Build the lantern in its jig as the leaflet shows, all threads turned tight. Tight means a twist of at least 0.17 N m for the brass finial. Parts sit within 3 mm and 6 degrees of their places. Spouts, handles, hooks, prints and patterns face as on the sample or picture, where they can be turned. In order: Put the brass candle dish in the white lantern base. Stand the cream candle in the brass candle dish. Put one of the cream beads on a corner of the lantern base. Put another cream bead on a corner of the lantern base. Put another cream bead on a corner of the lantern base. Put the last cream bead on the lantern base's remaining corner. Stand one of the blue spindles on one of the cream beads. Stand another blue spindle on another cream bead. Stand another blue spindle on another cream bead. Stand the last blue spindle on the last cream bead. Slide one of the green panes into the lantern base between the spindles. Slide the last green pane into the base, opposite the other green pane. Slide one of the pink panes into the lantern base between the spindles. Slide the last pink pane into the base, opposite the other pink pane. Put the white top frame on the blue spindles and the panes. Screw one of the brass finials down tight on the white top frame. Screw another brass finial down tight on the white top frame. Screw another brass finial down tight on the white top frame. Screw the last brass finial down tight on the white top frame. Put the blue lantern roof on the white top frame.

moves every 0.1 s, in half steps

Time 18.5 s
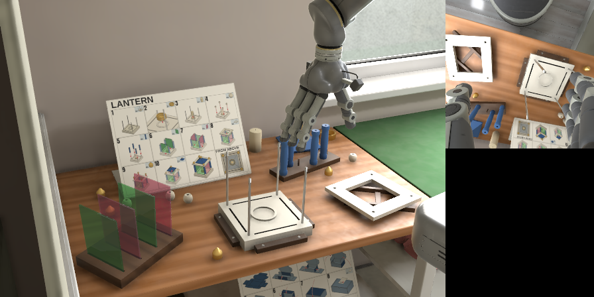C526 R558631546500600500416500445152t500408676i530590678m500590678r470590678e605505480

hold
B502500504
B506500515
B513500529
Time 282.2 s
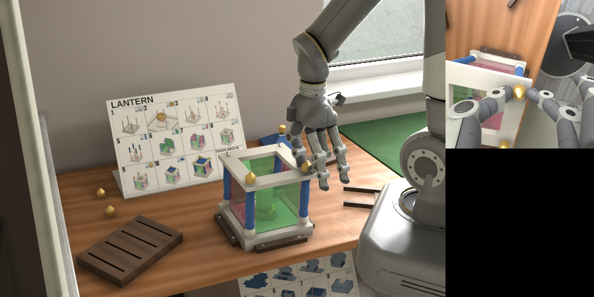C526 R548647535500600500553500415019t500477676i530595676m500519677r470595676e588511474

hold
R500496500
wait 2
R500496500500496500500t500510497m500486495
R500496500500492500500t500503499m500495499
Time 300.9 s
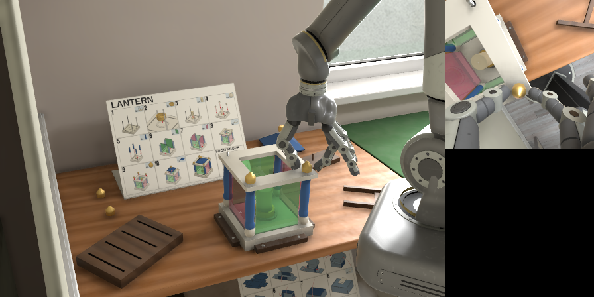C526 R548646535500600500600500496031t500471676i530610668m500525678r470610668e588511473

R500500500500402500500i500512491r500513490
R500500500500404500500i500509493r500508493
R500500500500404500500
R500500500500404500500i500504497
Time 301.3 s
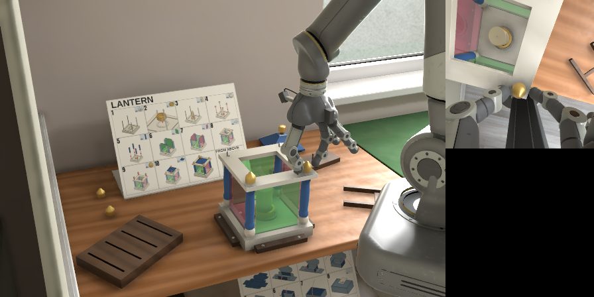C526 R548646535500600500576500565032t500471676i530623658m500526678r470623658e588511473

R500500502500404500500
R500500502500402500500
R500500500500402500500
R500498500500402500500
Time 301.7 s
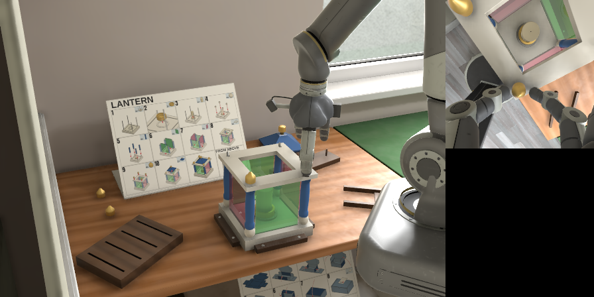C526 R548646535500600500521500598032t500471676i530625657m500526678r470624657e588511473

R500498500500404498500
R500500500500404498500
R500502500498404500500
R500500500498404500500
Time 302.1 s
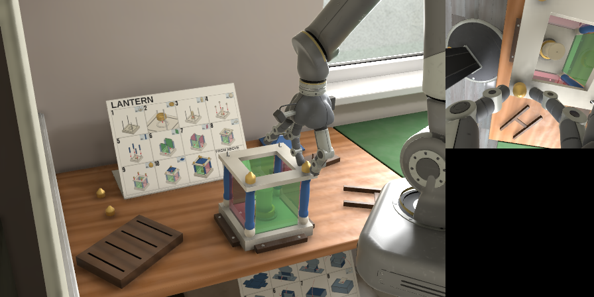C526 R548646535500600500450500586032t500471676i530625657m500526678r470624657e588511474

R500500502500402500500
R500500500500402500500
R500500500500404500500
R500500500500404500500
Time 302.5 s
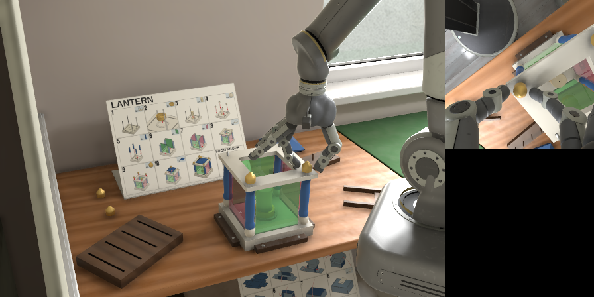C526 R548646535500600500402500521032t500471676i530625657m500526678r470624657e588511474

R500500500500404500500
R500500500500406500500
R500500500500430500500
R498500500500462500500
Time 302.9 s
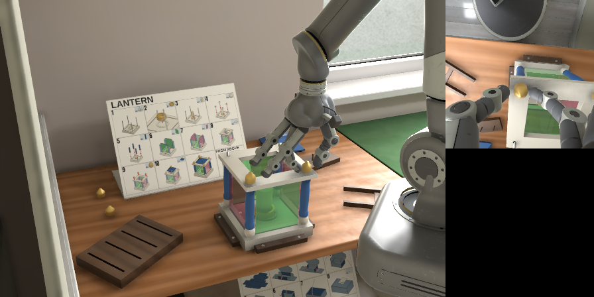C526 R548646535500600500410500456032t500471676i530625657m500526678r470624657e588511474

R498500500500484500500
R500500500500494500500
hold
R500500500500500500500
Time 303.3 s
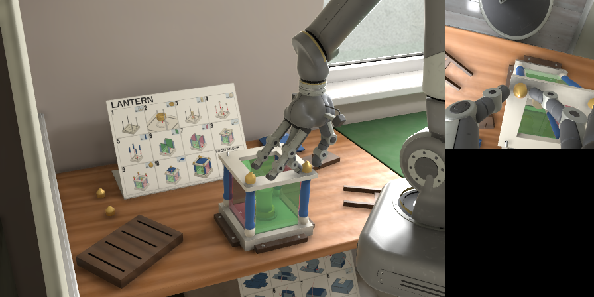C526 R548646535500600500414500449032t500471676i530625657m500526678r470624657e588511474

hold
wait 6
R500502498500502500500t500506500m500495500
R500502498500506500500
R498502498500514500500m500495500
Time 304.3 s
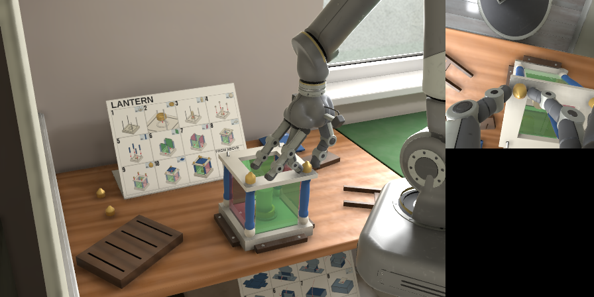C526 R548647535500600500412500452024t500475676i530625657m500522678r470624657e588511474

R498502498500524500500t500506500m500495500
R498500500500554500500t500501500m500495500
R500500500500582500500t500502499m500499499
R500502498500594500500t500504498i500499501m500494497r500499501
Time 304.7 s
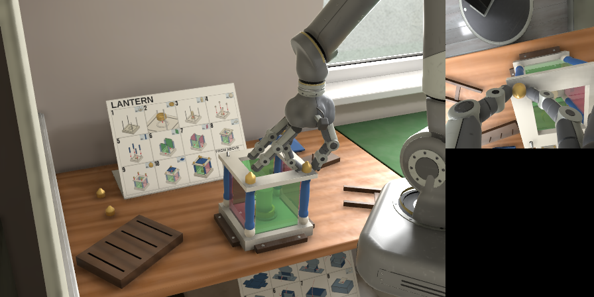C526 R548647535500600500400500497021t500476676i530625657m500520678r470624657e588511474

R500500500500598500500t500508497i500495504m500491496r500493506
R500500500500598500500t500509497i500491507m500488496
R500500500500598500500r500492506
R500500500500598500500i500492506r500492506
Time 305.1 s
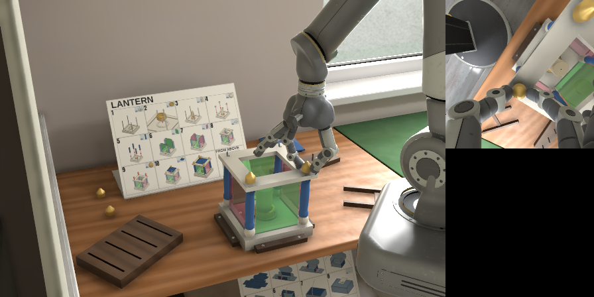C526 R548647535500600500425500566019t500477676i530617663m500519678r470616664e587511474

R500500500500598500500i500492506r500492506
R502500502500596500500i500492505r500492505
R502500502500598500500i500492505r500492505
R500500500502598500500i500492505r500492505
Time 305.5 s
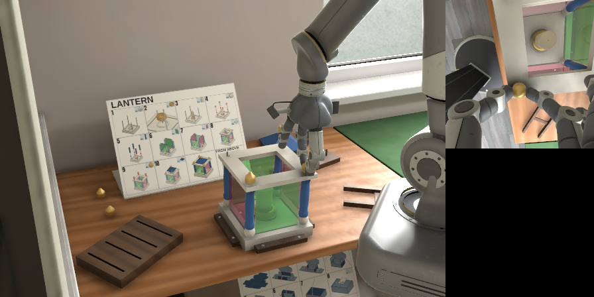C526 R548647535500600500490501599019t500477676i530607670m500519678r470607670e587511474

R498502500502598500500i500492505r500492505
R498502500500596502500i500492505r500492505
R500502500500570502500
R502502500500538500500
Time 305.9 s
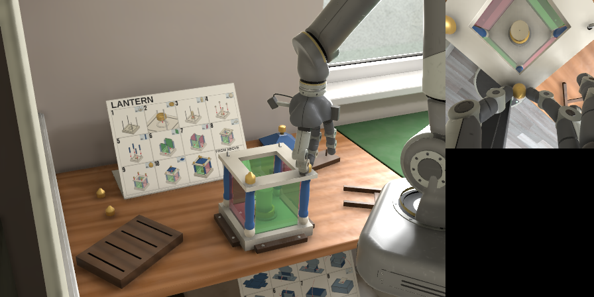C526 R548647535500600500547500588019t500477676i530599675m500519678r470599675e587511474

R500502500500518500500
R498502500500508500500
Rr500501499
hold
hold
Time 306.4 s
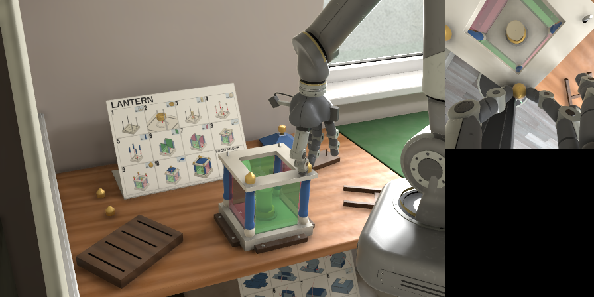C526 R548647535500600500553500585019t500477676i530598675m500519678r470599675e587511474

Rt500511496i500501499m500485494r500500499
R500502500500502500500t500519492i500503498m500473487r500501499
Rt500528487i500502498m500460478
R500500500500504500500t500528487i500499500m500460478r500499501
R500500500500512500500t500528487i500496501r500497501
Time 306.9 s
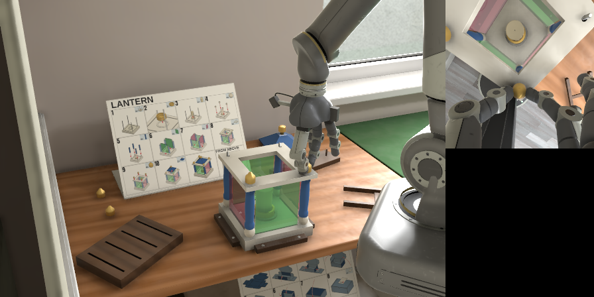C526 R548647535500600500554500584017t500478675i530599674m500518677r470599674e587511474

R500500500500524500500i500496502r500496502
R500500500500554500500
R500500500500584500500
R500500500500596500500
